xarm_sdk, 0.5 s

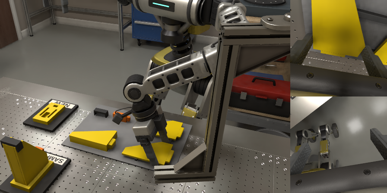R 345 -313 1119, 0 0 -100, 0 -100 0, 110. L 442 267 826, -12 32 -94, -94 -34 0, 89. Base. Camera 959 661 1422, -64 -55 -53, -66 75 0
right.set_servo_cartesian([344.8, -312.9, 1119.3, -180.0, 0.0, 0.0])
right.set_gripper_position(850)
left.set_servo_cartesian([442.1, 267.4, 826.2, 180.0, 20.1, -70.1])
left.set_gripper_position(689)
base.move(0.0, 0.0, 0.0)

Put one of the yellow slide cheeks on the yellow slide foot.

left.set_servo_cartesian([442.3, 267.4, 851.6, 179.9, 20.1, -70.1])
left.set_gripper_position(612)
base.move(-0.3, 0.0, 0.0)
